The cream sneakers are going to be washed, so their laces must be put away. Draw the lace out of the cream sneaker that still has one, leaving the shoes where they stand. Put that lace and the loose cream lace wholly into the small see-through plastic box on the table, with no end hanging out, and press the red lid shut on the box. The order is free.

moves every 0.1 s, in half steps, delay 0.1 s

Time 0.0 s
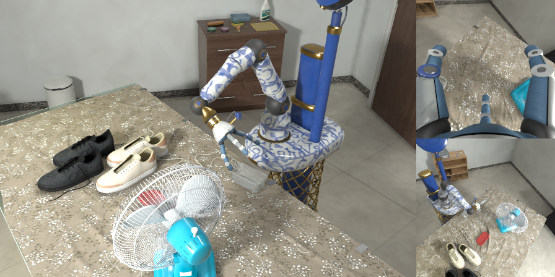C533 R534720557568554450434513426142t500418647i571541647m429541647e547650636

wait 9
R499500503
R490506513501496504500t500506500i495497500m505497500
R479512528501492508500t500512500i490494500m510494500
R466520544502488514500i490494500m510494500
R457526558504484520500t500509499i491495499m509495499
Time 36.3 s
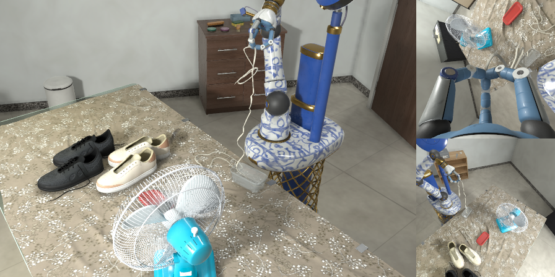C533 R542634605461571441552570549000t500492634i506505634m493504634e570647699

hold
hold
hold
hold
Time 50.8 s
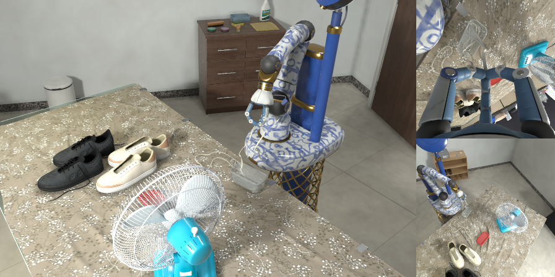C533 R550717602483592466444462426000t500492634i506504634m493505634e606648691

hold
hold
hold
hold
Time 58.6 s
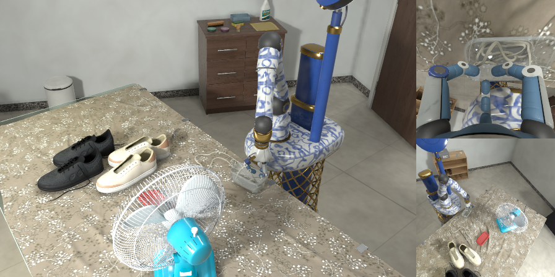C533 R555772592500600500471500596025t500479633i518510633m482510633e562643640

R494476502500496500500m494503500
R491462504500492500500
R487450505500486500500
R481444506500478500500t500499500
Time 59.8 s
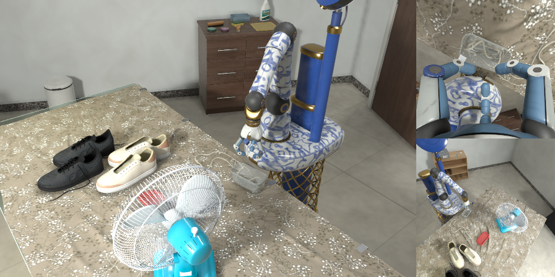C533 R544749596498600496435501576039t500472633i524513633m476514633e578639656

R490502502499492503500t500502499i499500499m501499499
R479504506498482505500t500504499i496498498m505498498
R466506512499472507500t500501500i499500500m501500500
R456506513498464512500t500503499i496498499m504498499
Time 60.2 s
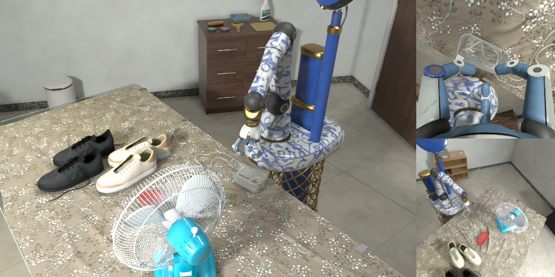C533 R541750597495600495428500569035t500475632i522513631m478513632e578639656

R448508516497456514500t500500501i500500501m500500501
R443510519497452514500t500501499i498499499m503498499
R441512519497450514500t500500501i501500501m499500501
R441514519499450513500
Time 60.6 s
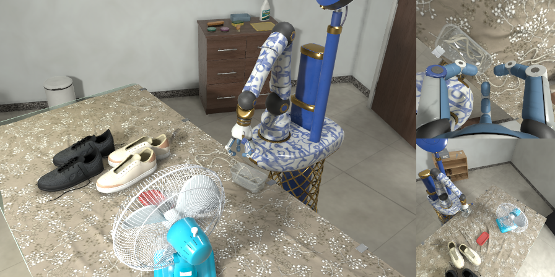C533 R529752600488599490409494542032t500475632i521512632m480512632e575639656

R442520523500450511500
R443526525504452509500
R442534528507450508500
R442538528509450507500
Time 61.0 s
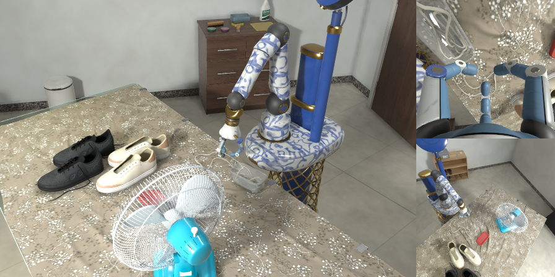C533 R516757605486598486401486506033t500475633i521512632m479512633e567640654

R443542529511450506500
R447542530511452506500e432518497
R452538526511458506500e440520500
R458534523509464505500
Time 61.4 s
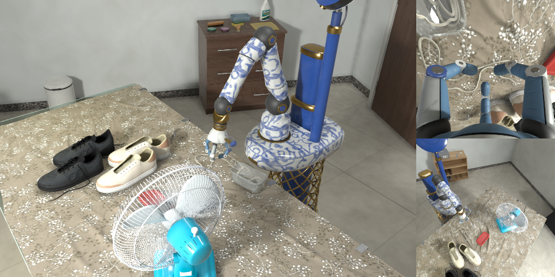C533 R504766611486598489406483469033t500475633i521512632m479512633e552644652

R470524516508474503500
R482514509505484502500
R493506503
R498500501501498502500
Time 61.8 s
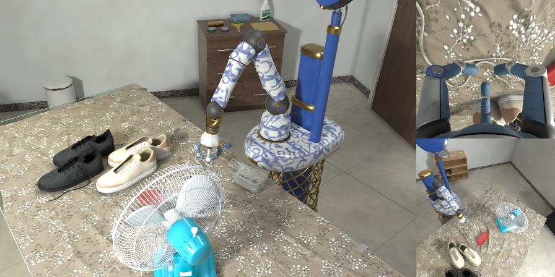C533 R498771614486599491414483452033t500475633i521512632m479512633e547646652

hold
hold
R496518500502500495500
R491536499506500489500
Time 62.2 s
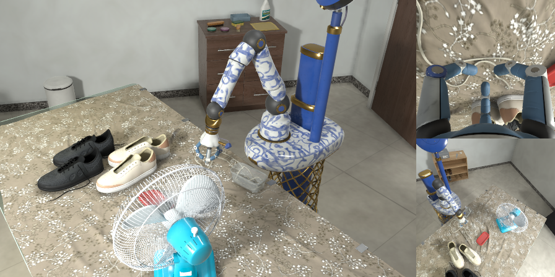C533 R498771614485599491414483452033t500475633i521512632m479512633e545647652

R489552500509500485500
R489556500510500483500
R491548499507500486500
R493538499505500491500
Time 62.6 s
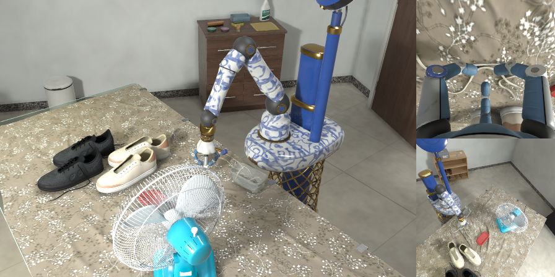C533 R496782614497600498413496451033t500475633i521512632m479512633e533655647

R496526501
R498518501
R500516500500500500500
R502516499
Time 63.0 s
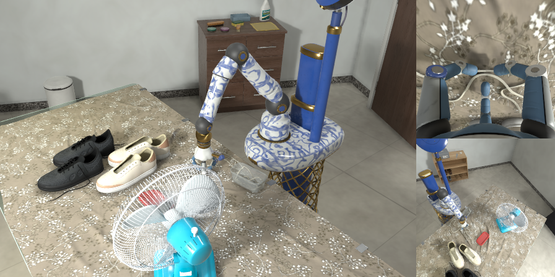C533 R496788614499600500413499451033t500475633i521512632m479512633e529658645

R500510500
hold
hold
hold
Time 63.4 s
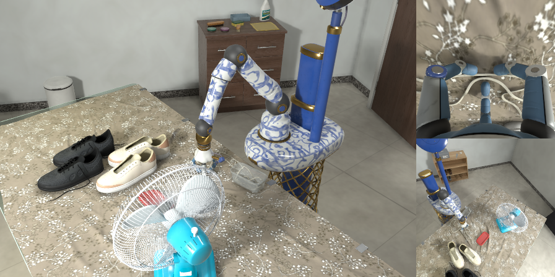C533 R496789614500600500413500451033t500475633i521512632m479512633e528659645

hold
R500500500
hold
R500502500t500503500i498499500m503499500
Rt500505500i496498500m504498500
Rm504498500
Rt500504500i496498500m504498500
Rt500503500i496498500m504498500
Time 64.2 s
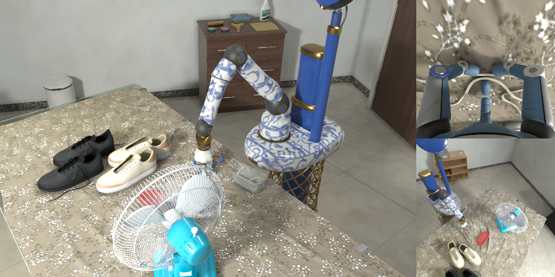C533 R496790614500600500413500451025t500480633i518510632m482510632e528659645

Rt500503500i496498500m504498500
Rt500503500i496498500m504498500
Rt500504500i496498500m504498500
Rt500504500i496498500m504498500
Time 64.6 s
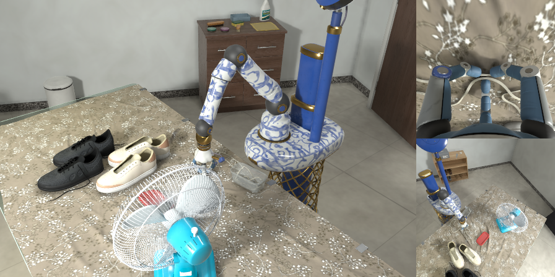C533 R496790614500600500413500451016t500484632i514508632m486508632e528659645

R500502500t500504500i496498500m504498500
Rt500504500i496498500m504497500
Rt500504500i496498500m504497500
Rt500504500i496498500m504497500
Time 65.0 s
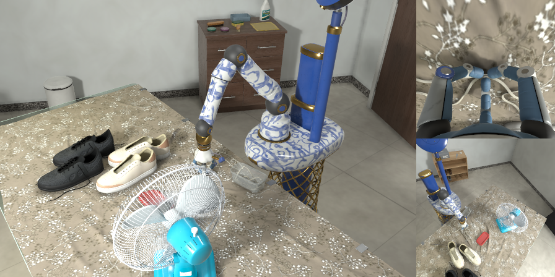C533 R496790614500600500413500451007t500488633i510506632m490506633e528659645

R500500500t500505500i496497500m505497500
Rt500500499i495497499
Rt500502498i498498498m502499498
Rt500505496i494496495m506496495
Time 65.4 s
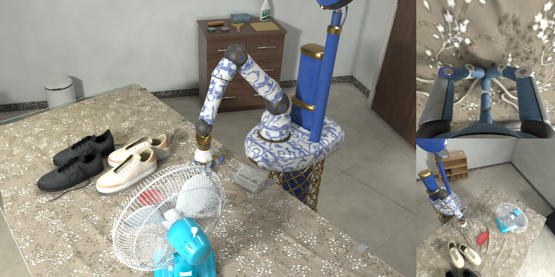C533 R495789614500600500413499451006t500488634i510505634m491505634e528659645

Rt500509495i491495493m510495493
Rt500510494i489494492m511494492
R500500500m511494492
hold
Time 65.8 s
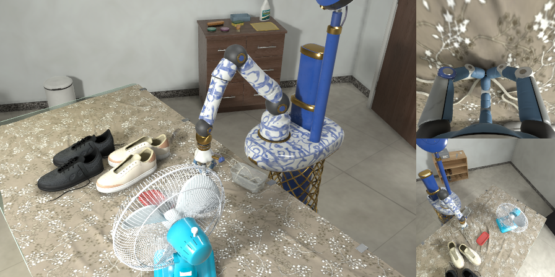C533 R496789614500600500413500451004t500490633i509506633m492505633e528659645

R500500500
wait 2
R500490500
R500476500
R501462502499500503500
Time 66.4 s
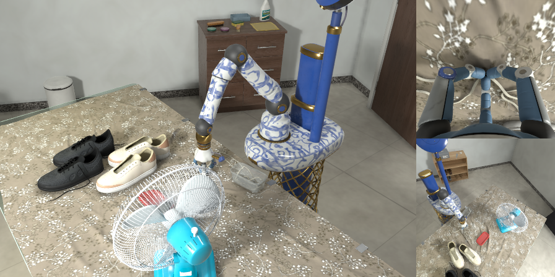C533 R495787614499600500413499451004t500490633i509506633m492505633e529657646

R503450501498502505500
R502430499495502509500
R500414500493504509500
R500414500493504509500
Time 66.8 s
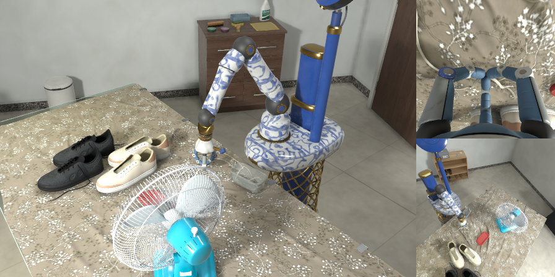C533 R496772614494600496412493453004t500490633i509506633m492505634e541649651

R500426500495502509500
R500446500496502506500
R500466500497502503500
R500484500
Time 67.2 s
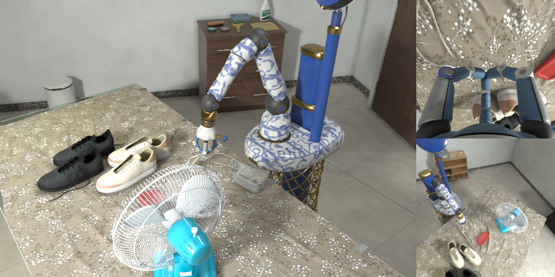C533 R496760614488599493412487455004t500490633i509506633m492505634e552644654

hold
hold
hold
hold
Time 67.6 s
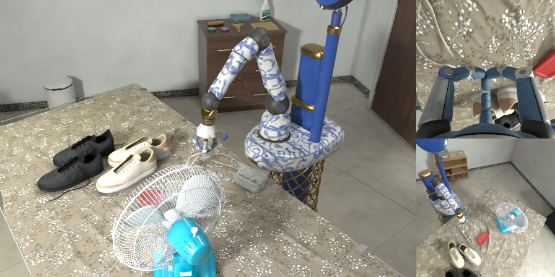C533 R496759614488599493412487455004t500490633i509506633m492505634e552644654

hold
hold
hold
hold
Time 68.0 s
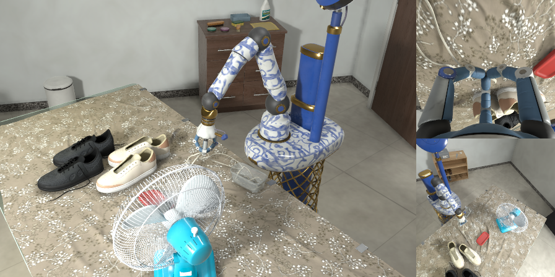C533 R496759614488599493412487455004t500490633i509506633m492505634e552644654

hold
hold
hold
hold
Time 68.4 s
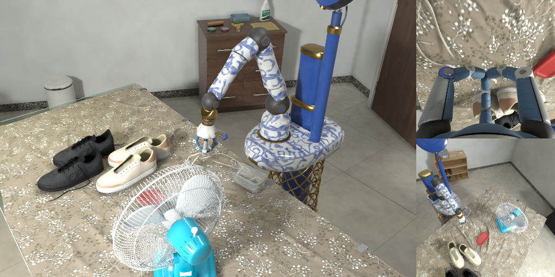C533 R496759614488599493412487455004t500490633i509506633m492505634e552644654

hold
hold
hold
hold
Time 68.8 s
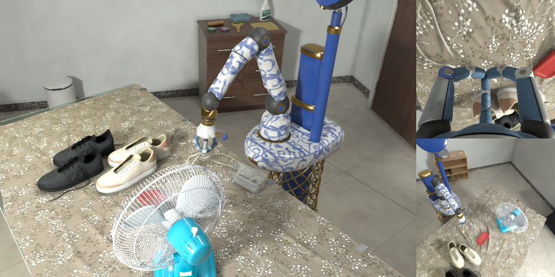C533 R496759614488599493412487455004t500490633i509506633m492505634e552644654

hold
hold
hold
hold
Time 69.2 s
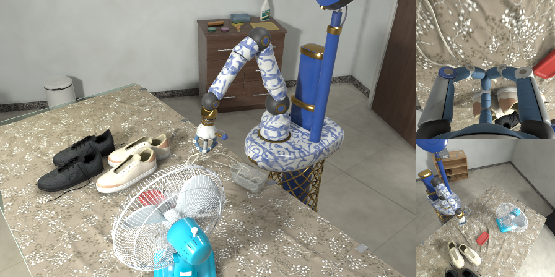C533 R496759614488599493412487455004t500490633i509506633m492505634e552644654

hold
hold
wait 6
Re510498483
Re517498472
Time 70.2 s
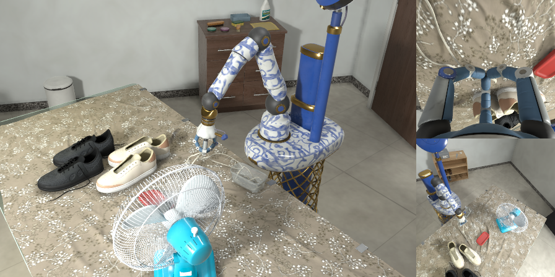C533 R496759614489599493412487455004t500490633i509506633m492505634e553644653

Re517498472
Re516500474
Re514500475
Re514500475
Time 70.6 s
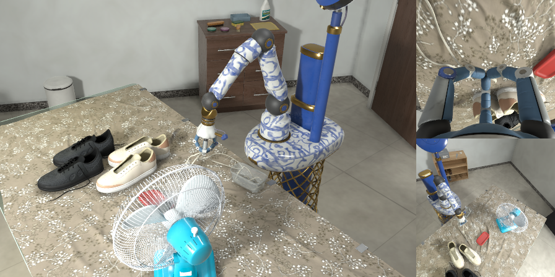C533 R496759614489599493412487455004t500490633i509506633m492505634e556643647

Re514500475
R500500500501500502500e514502475
Re515502472
Re516504470
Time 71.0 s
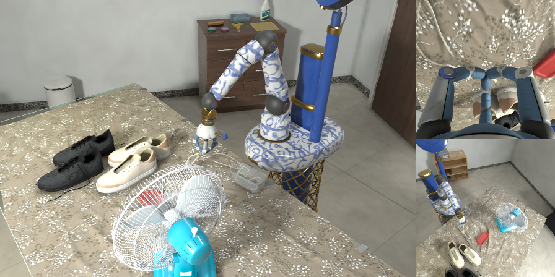C533 R496759614488599493412486455004t500490633i509506633m492505634e559644642

R499498498e516506470
R502486499499502503500e520498490
R504472500495504504500e525488518
R507454501492506507500
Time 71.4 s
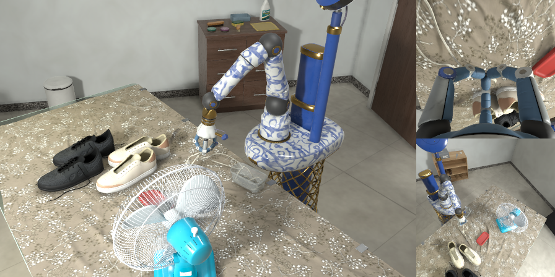C533 R496757613487599492412485456004t500490633i509506633m492505634e564643640

R506438500489508511500
R511422500486510514500
R513410499484510515500
R513402501483512517500
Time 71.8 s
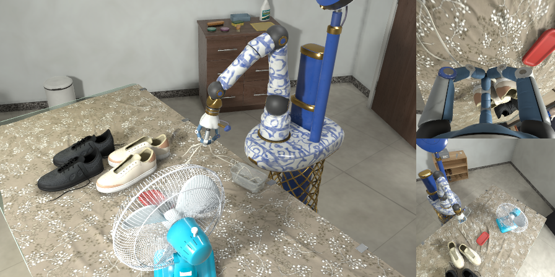C533 R498742613477596484411473463004t500490633i509506634m492506634e573639661

R513400499481514518500
R513396499481514518500
R514394498481514518500
R519398494481514516500
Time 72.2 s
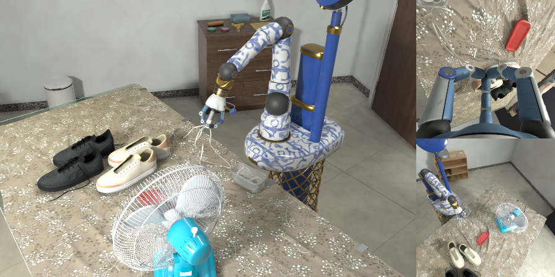C533 R500720613463589474413457477004t500491633i509506634m492506634e583641683

R525402492479514513500
R537414485477516507500
R549426478475516502500
R562448471475514493500
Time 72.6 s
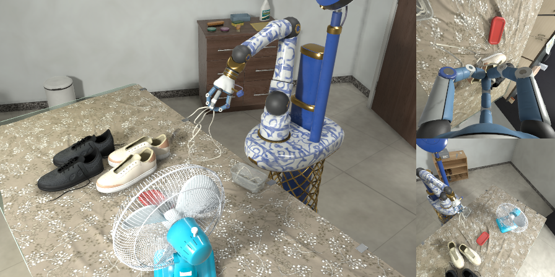C533 R507699610452580465415447496004t500491632i509506634m492506634e593646693

R569466468475512486500
R572482465475510482500
R576494463477508479500
R574500464477508479500e507514523
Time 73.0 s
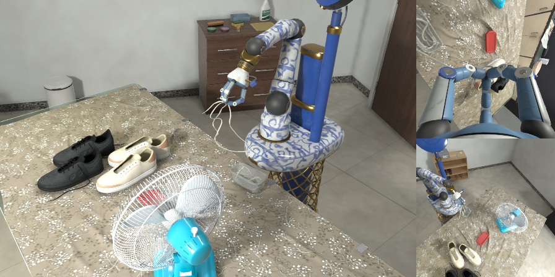C533 R522692603456577454411457512004t500491632i509506634m492506634e598649698

R572498465477508479500
R563500470481506480500e499510520
R550500475484504483500e489508520
R536500481488502487500e483506517
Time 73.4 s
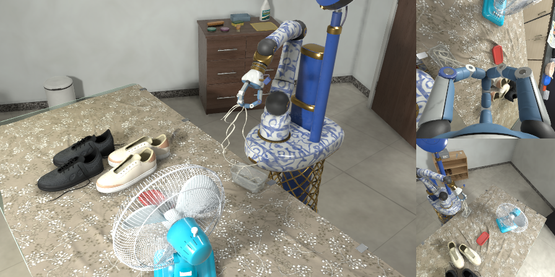C533 R537692596464575445407473523004t500491633i509506634m492506634e598651703

R523500488493502492500e486504514
R512500493e490502508
Re497500503
R502500499499500498500
